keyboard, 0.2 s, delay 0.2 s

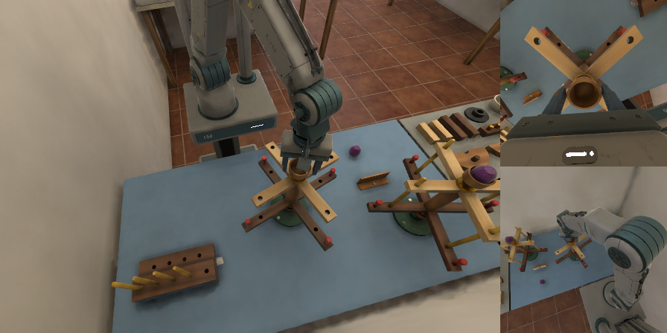R 108 511 315, 0 100 -1, -99 0 17, 68. Base. Camera 799, -4 84 54, 100 5 0

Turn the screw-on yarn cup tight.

> q24
